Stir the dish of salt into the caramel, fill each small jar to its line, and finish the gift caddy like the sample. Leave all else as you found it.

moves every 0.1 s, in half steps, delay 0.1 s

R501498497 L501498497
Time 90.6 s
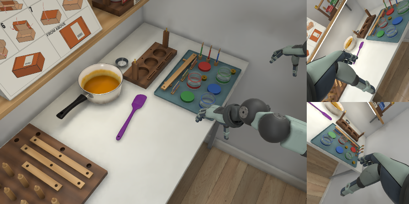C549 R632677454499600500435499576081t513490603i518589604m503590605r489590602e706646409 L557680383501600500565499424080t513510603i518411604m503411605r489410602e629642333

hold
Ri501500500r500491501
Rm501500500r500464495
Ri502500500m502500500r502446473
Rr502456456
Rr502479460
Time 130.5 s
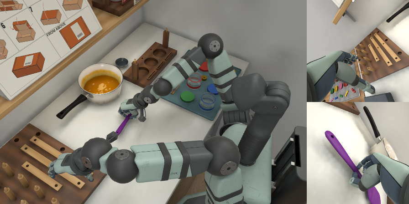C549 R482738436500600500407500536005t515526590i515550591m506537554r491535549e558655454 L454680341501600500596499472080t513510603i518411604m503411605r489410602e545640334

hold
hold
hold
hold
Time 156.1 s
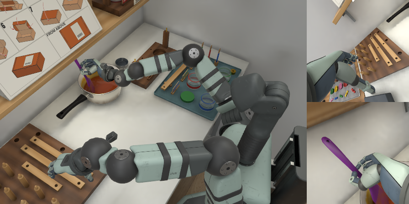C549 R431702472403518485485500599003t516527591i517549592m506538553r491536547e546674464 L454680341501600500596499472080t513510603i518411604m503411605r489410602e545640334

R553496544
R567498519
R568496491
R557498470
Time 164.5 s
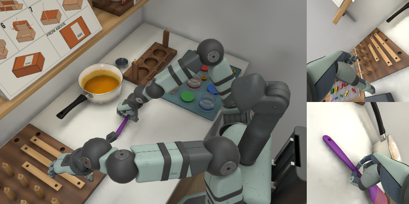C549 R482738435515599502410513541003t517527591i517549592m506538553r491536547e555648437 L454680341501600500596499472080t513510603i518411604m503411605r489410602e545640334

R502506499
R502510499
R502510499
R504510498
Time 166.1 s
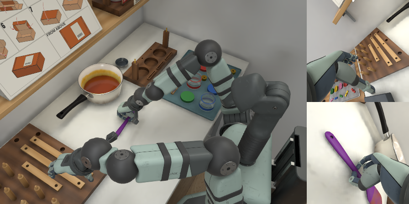C549 R482741435515599502410513541003t517527591i517549592m506538553r491536547e553649437 L454680341501600500596499472080t513510603i518411604m503411605r489410602e545640334

Rt500499500i501500500
Ri500501500
Rt500499500i500501500
Rt500499500i500501500
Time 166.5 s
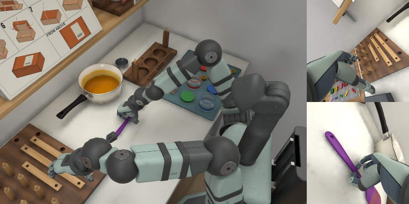C549 R482741435515599502410513541006t517525591i516550592m506538553r491536547e553649437 L454680341501600500596499472080t513510603i518411604m503411605r489410602e545640334

Rt500496500i500504500
Rt499492500i499510500m500499504r500499503
Rt498493500m500500505r500499504
Rt498498499m500500505r500499504
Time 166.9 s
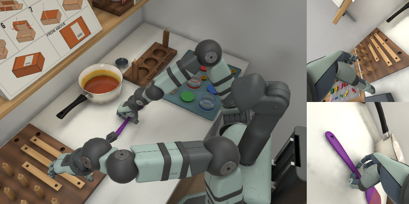C549 R482741435515599502410513541014t516520591i516555591m506537555r491535548e553649437 L454680341501600500596499472080t513510603i518411604m503411605r489410602e545640334

Ri498504500m500500505r500499505
Rm500500504r500499504
Rt499501500i498502500m500499504r500499504
hold
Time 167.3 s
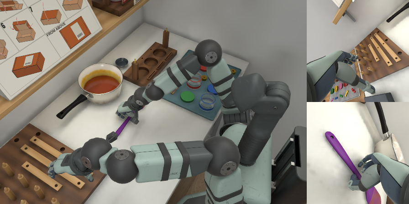C549 R482741435515599502410513541017t515520590i514560591m506537561r491534554e553649437 L454680341501600500596499472080t513510603i518411604m503411605r489410602e545640334

Ri499500500
hold
Ri499499501
hold
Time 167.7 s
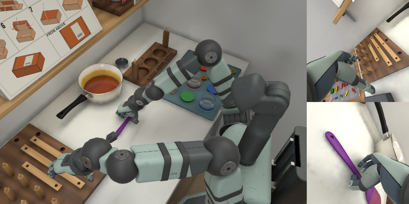C549 R482741435515599502410513541016t514520590i514560591m506536562r491533556e553649437 L454680341501600500596499472080t513510603i518411604m503411605r489410602e545640334

Ri499499501
hold
Ri499499500
hold
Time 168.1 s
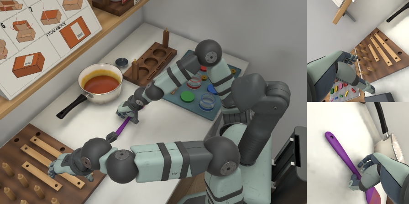C549 R482741435515599502410513541015t514520590i514559592m506536562r491533556e553649437 L454680341501600500596499472080t513510603i518411604m503411605r489410602e545640334

R502494499
R502470499
R502446499
R502434499i500500499
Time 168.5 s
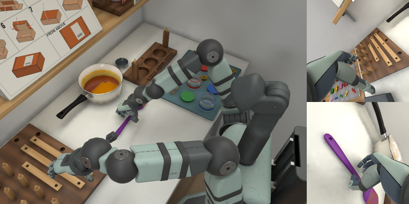C549 R482737435515599502410513541015t514520590i514559592m506536562r491533556e554649437 L454680341501600500596499472080t513510603i518411604m503411605r489410602e545640334

R502440499i500500499
R502464499
R502488499
Ri500500501
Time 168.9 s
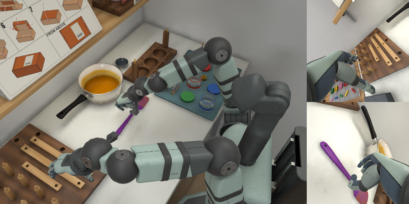C549 R482728435515599502410513541015t514520590i514559591m506536562r491533556e560645435 L454680341501600500596499472080t513510603i518411604m503411605r489410602e545640334

hold
Ri500501501
Rt513507503i499508504m499500507r500500501
Rt532522499i501530506m498511529r500501516
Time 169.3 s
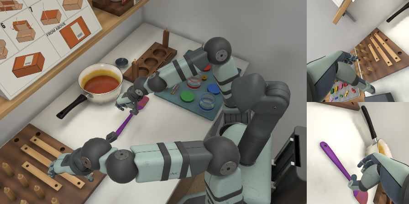C549 R482728435515599502410513541015t514520590i514559592m506536562r491533556e560645435 L454680341501600500596499472080t513510603i518411604m503411605r489410602e545640334

Rt540538489i502550497m497549542r497525541
Rt530549477i508549487m499586520r494569537
Rt505550470i507529487m500578498r494585511
Rt492534478i506511492r497566486
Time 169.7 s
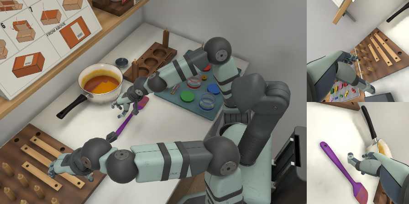C549 R482728435515599502410513541031t559561579i518611589m503598605r487574602e560645435 L454680341501600500596499472080t513510603i518411604m503411605r489410602e545640334

Rt491516489i503503497r500525486
Rt495504498i501494504m500499500r500508493
Rt500499502i499475510m500482509r501493505
Rt503497503i498459506m500462509r502472511
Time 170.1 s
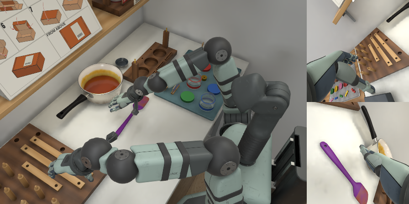C549 R482728435515599502410513541019t551585563i522613587m504622592r486619585e560645435 L454680341501600500596499472080t513510603i518411604m503411605r489410602e545640334

Rt502496504i498460498m500457503r503454507
Rt502497503m500467495r502459499
Rt502497502r501474493
Ri500497499m500493496
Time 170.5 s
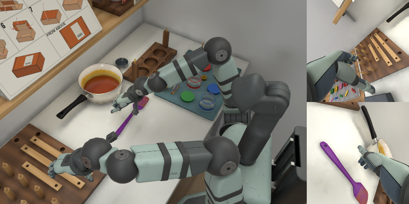C549 R482728435515599502410513541000t552582566i520571590m504578598r488576594e560645435 L454680341501600500596499472080t513510603i518411604m503411605r489410602e545640334

Rt501499500
Rr500499499
R500498500
R489480501499500503500
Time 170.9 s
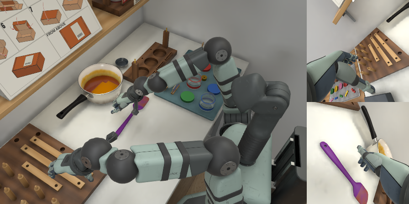C549 R482728435515599502410513541000t554580567i519568589m504571594r489566589e560645435 L454680341501600500596499472080t513510603i518411604m503411605r489410602e545640334

R473458505496502505500
R454436506493504508500
R437426509491506514500
R420442511489506517500
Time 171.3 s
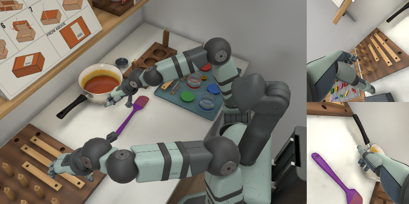C549 R476720436512599499410511542000t554580567i519568589m504571594r489566589e559645434 L454680341501600500596499472080t513510603i518411604m503411605r489410602e545640334

R405468514488508520500
R396488517489510522500
R393496516487510523500
R395498515488508524500
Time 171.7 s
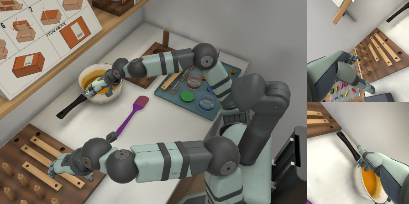C549 R456711438498600491411503546000t554580567i519568589m504571594r489566589e549651434 L454680341501600500596499472080t513510603i518411604m503411605r489410602e545640334

R397498516488508524500
R410500514489508522500
R426500510491506516500
R458498506494504510500
